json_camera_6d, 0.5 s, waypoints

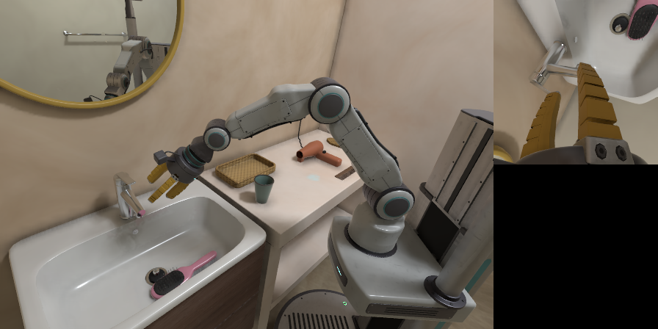R -246 75 730, -72 61 34, 56 80 -24, 56. Camera 1446, 7 -87 -49
{"arm": {"position": [-0.246, 0.075, 0.730], "rotation": [0.414, -0.019, 0.910, 0.558, 0.796, -0.237], "gripper": 0.056}}

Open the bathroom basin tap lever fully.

{"arm": {"position": [-0.304, 0.011, 0.724], "rotation": [0.343, -0.002, 0.939, 0.456, 0.875, -0.164], "gripper": 0.055}}
